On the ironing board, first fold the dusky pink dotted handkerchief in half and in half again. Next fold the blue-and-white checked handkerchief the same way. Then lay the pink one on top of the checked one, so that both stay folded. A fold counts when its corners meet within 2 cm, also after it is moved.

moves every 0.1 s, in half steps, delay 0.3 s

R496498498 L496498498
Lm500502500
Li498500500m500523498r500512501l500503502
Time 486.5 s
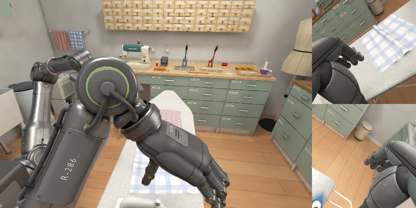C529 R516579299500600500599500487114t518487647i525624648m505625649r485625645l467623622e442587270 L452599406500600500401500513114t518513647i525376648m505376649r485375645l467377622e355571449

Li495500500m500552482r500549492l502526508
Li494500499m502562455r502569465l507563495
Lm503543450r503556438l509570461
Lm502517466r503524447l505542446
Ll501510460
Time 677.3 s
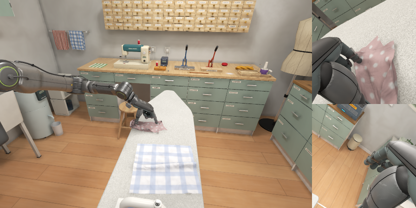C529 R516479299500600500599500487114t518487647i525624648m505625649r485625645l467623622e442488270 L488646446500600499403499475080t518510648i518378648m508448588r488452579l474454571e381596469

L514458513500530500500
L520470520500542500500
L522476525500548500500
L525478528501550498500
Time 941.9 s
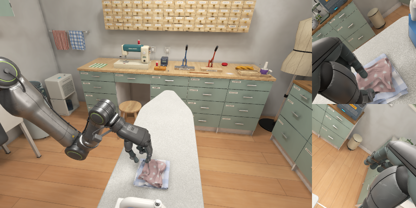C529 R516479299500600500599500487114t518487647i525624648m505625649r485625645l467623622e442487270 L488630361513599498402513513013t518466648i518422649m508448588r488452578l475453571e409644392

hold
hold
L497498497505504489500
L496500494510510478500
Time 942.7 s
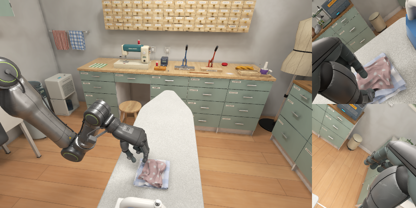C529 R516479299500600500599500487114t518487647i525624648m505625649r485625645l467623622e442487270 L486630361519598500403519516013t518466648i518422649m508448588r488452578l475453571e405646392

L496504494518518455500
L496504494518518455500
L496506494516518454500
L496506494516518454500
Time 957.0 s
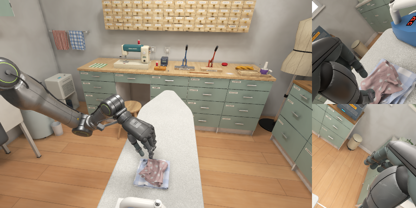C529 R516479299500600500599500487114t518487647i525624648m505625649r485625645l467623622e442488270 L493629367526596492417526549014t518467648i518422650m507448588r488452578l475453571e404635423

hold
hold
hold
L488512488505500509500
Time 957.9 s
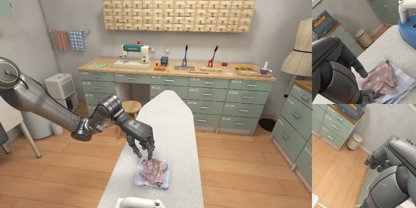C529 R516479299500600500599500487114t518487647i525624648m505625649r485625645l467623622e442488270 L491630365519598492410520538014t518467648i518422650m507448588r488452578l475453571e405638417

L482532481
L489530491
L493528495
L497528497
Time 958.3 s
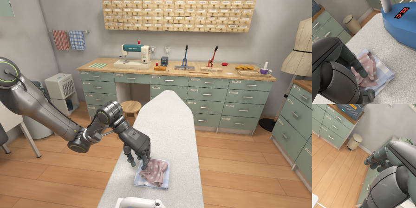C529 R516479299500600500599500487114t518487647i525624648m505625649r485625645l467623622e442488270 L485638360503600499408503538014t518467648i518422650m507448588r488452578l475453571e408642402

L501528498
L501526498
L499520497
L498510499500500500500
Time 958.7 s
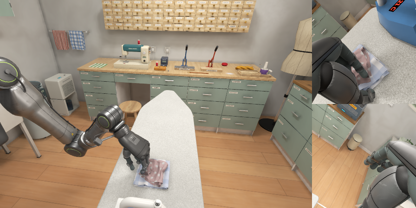C529 R516479299500600500599500487114t518487647i525624648m505625649r485625645l467623622e442487270 L485642359501600500408500538014t518467648i518422650m507448588r488452578l475453571e405645398

hold
L498500499
hold
hold
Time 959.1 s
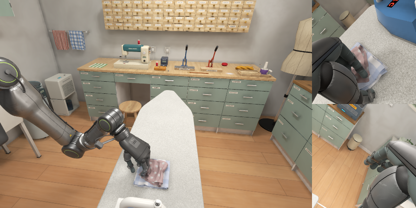C529 R516479299500600500599500487114t518487647i525624648m505625649r485625645l467623622e442487270 L485645359501600500408501538014t518467648i518422649m507448588r488452578l475453571e403646397

L498492499i499500499
L498482499
L498474499i499499500
L498470499
L498468499
L499468502
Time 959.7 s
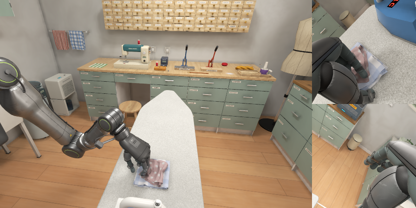C529 R516479299500600500599500487114t518487647i525624648m505625649r485625645l467623622e442487270 L485645359500600500408500538014t518467648i518423649m507448588r488452578l475453571e403646397

L506466507496500494500
L511464514495500487500
L521454527489500475500
L528444536486500468500
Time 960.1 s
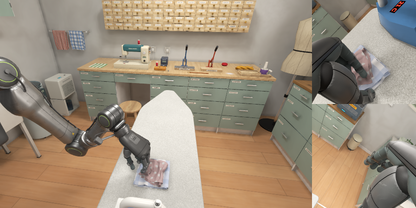C529 R516479299500600500599500487114t518487647i525624648m505625649r485625645l467623622e442487270 L485641359500600500408500538014t518467648i518422649m507448588r488452578l475453571e407644398

L531442540485500465500
L527450534487500470500
L517466521492500479500i501500500
hold
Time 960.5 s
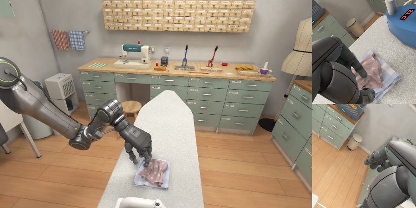C529 R516479299500600500599500487114t518487647i525624648m505625649r485625645l467623622e442487270 L488634362510599496408511538014t518467648i518422649m507448588r488452578l475453571e407641408

L502490501498500495500
hold
L498498499
hold
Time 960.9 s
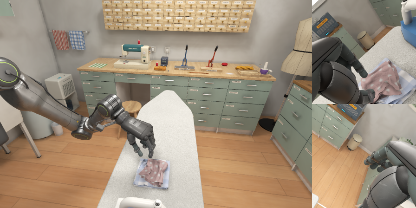C529 R516479299500600500599500487114t518487647i525624648m505625649r485625645l467623622e442488270 L493628367523597491411525537014t518467648i519422649m507448588r488452578l475453571e405637419

L495496502t499503500i499497500
L485480515499500497500t499506500i499494500
L474462530498500495500t500509500i499491500
L461442548496500489500t500510500i499490500
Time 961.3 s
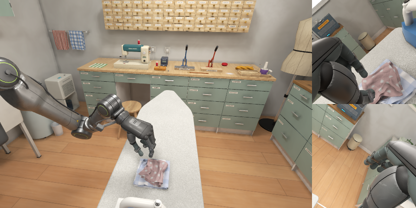C529 R516479299500600500599500487114t518487647i525624648m505625649r485625645l467623622e442488270 L493628367524597490411526537014t518467648i519422649m507448588r488452578l475453571e404637420

L454430560494500489500t500511500i500490500
L449426565494500489500i500493500
L450428563494500489500t500504500
L453432558496500489500
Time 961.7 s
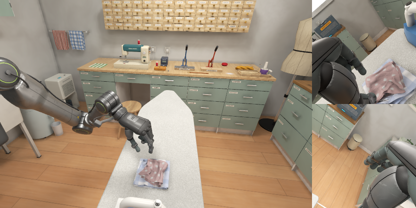C529 R516479299500600500599500487114t518487647i525624648m505625649r485625645l467623622e442488270 L490624370526596489411528537028t518476648i518412649m507448588r488452578l475453571e403633429

L458438551496502489500
L460442546497502492500
L463446545497500492500
L464448541497500492500
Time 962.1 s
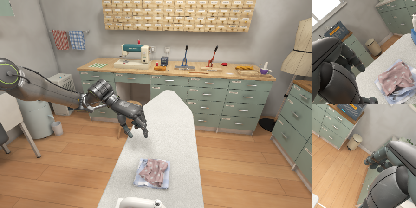C529 R516479299500600500599500487114t518487647i525624648m505625649r485625645l467623622e443488270 L483613381533594487413535535039t518483648i518406649m507448588r488452578l475453571e395614454

L467452540497500492500
L472460529496502494500
hold
L489486506
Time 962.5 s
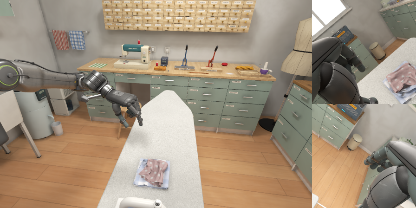C529 R516479299500600500599500487114t518487647i525624648m505625649r485625645l467623622e443488270 L478604388537592486415540535039t518483648i518406649m507448588r488452578l475453571e386588472

hold
hold
hold
hold
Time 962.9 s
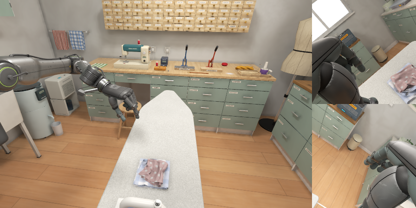C529 R516479299500600500599500487114t518487647i525624648m505625649r485625645l467623622e443488270 L474599392539591484416542535039t518483648i518406649m507448588r488452578l475453571e381566479

L496498498
hold
hold
hold
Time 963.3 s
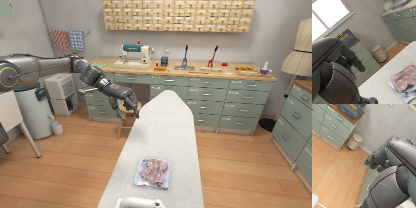C529 R516479299500600500599500487114t518487647i525624648m505625649r485625645l467623622e443488270 L475599392539591484416542535039t518483648i518406649m507448588r488452578l475453571e381565479

hold
hold
hold
hold
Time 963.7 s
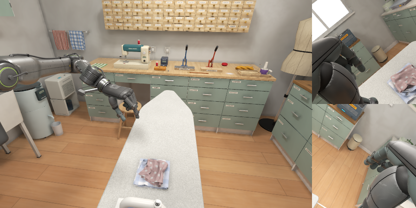C529 R516479299500600500599500487114t518487647i525624648m505625649r485625645l467623622e443488270 L475599392539591484416542535039t518483648i518406649m507448588r488452578l475453571e381565479

hold
hold
hold
hold
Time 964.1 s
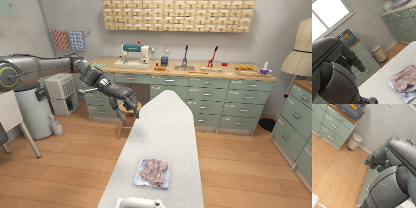C529 R516479299500600500599500487114t518487647i525624648m505625649r485625645l467623622e443488270 L475599392539591484416542535039t518483648i518406649m507448588r488452578l475453571e381565479

hold
hold
hold
hold
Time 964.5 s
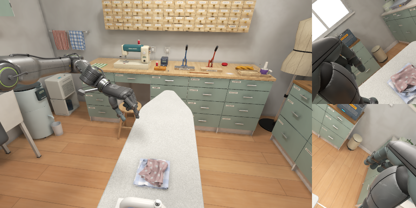C529 R516479299500600500599500487114t518487647i525624648m505625649r485625645l467623622e443488270 L475599392539591484416542535039t518483648i518406649m507448588r488452578l475453571e381565479

done
